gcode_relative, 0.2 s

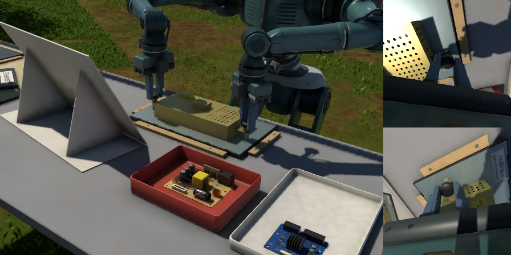R 515 -153 63, 0 0 -100, -98 21 0, 25. L 516 154 64, 0 0 -100, 48 88 0, 25. Base. Camera 1392 586 520, -74 -51 -44, -58 81 3

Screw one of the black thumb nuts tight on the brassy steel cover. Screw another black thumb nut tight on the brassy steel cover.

T1 G91 G1 X0.0 Y0.0 Z0.0 A0.0 B0.0 C-0.2 S40.3
T2 G91 G1 X0.0 Y0.0 Z0.0 A0.1 B0.1 C0.2 S34.9
